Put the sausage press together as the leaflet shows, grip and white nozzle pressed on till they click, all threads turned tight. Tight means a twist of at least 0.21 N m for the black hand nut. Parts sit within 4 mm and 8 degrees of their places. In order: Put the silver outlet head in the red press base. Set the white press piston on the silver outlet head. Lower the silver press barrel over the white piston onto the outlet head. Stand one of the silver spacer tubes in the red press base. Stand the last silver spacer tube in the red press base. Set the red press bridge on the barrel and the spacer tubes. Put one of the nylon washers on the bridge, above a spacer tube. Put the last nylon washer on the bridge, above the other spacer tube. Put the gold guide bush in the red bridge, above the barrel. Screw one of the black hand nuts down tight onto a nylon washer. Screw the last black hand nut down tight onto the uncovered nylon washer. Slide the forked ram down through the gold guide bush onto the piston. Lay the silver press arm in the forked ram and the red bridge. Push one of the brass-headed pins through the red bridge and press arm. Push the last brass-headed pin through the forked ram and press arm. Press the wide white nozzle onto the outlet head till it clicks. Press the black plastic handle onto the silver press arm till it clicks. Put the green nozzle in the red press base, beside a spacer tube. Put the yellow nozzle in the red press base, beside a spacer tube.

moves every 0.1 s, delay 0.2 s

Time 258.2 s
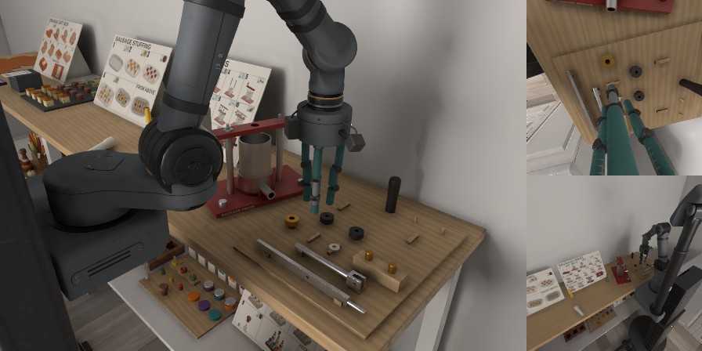C528 R531608426499600500527500596040e494496404

R512522489
R508520493
R504515497
R501507499
hold
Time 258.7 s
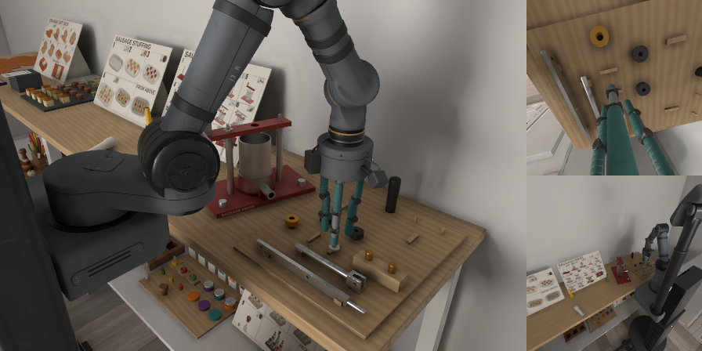C528 R538620420500600500526500596040e504501404

R500499500
hold
R500503500
R500508500
R500511500
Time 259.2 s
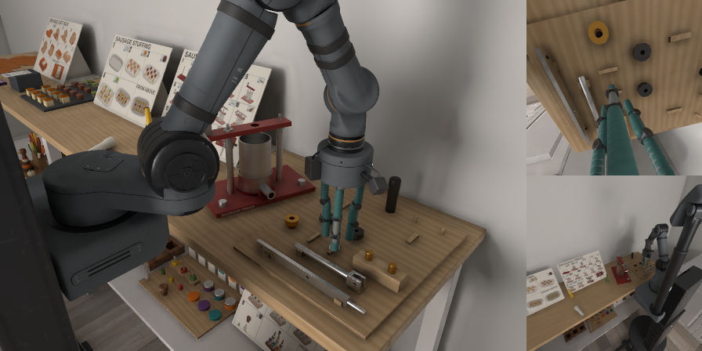C528 R539621420501600500526500596040e504501404

R500512501
R500509501
R500504500
hold
hold
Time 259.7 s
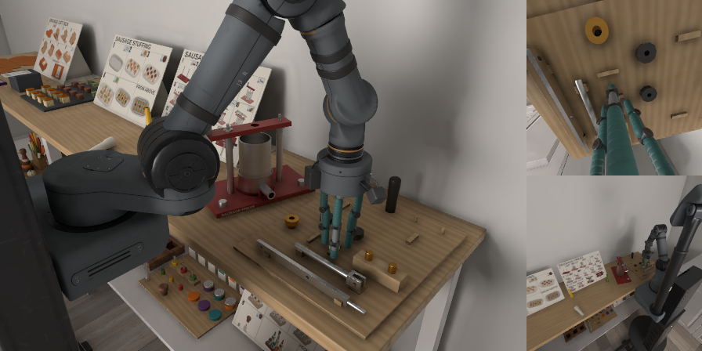C528 R539626420500600500526500596040e508504406

R501500500500500500460
hold
R500500500
hold
hold
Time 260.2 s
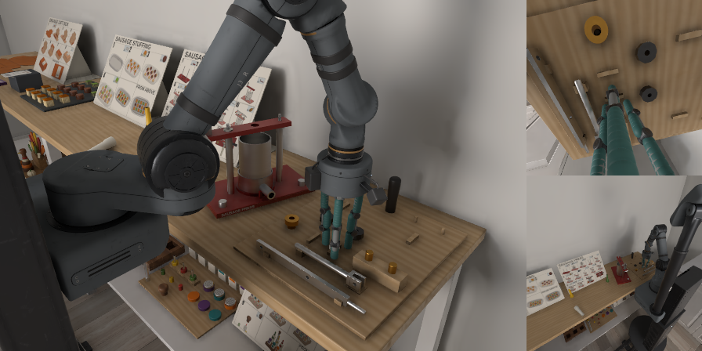C528 R539626420500600500526500596027e508504406

hold
hold
hold
hold
hold
